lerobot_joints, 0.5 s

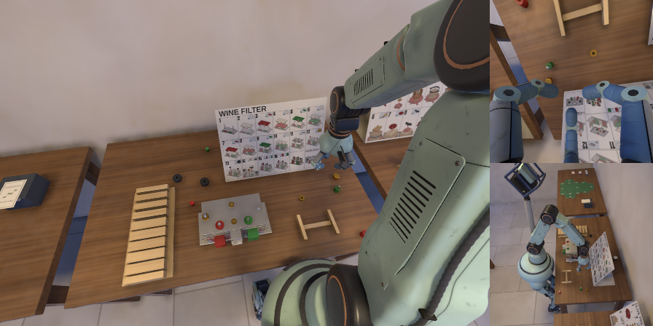R joints 17 17 123 -9 38 -57, 362 -144 190, -7 -10 -99, 67 73 -12, 37, tips 0 -29 133, 22 13 133, -22 13 133. Torso joints 314. Base. Head -10 56. Camera 41 194 754, 55 -10 -83, -17 -98 0
{"j1.pos": 16.9, "j2.pos": 16.7, "j3.pos": 122.8, "j4.pos": -8.9, "j5.pos": 38.3, "j6.pos": -57.2, "grip.pos": 26, "thumb_x.pos": 0.0, "thumb_y.pos": -28.9, "thumb_z.pos": 132.8, "index_x.pos": 22.2, "index_y.pos": 13.1, "index_z.pos": 132.7, "middle_x.pos": -21.7, "middle_y.pos": 12.9, "middle_z.pos": 132.5, "t1.pos": 313.7, "forward.pos": 0.0, "left.pos": 0.0, "turn_left.pos": 0.0, "pan.pos": -10.1, "tilt.pos": 56.1}

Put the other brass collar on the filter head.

{"j1.pos": 16.9, "j2.pos": 16.7, "j3.pos": 122.8, "j4.pos": -8.9, "j5.pos": 38.3, "j6.pos": -57.2, "grip.pos": 25, "thumb_x.pos": 0.0, "thumb_y.pos": -25.6, "thumb_z.pos": 132.0, "index_x.pos": 22.2, "index_y.pos": 12.1, "index_z.pos": 132.7, "middle_x.pos": -22.5, "middle_y.pos": 12.7, "middle_z.pos": 132.4, "t1.pos": 313.5, "forward.pos": -33.0, "left.pos": 63.2, "turn_left.pos": -0.1, "pan.pos": -10.0, "tilt.pos": 56.1}
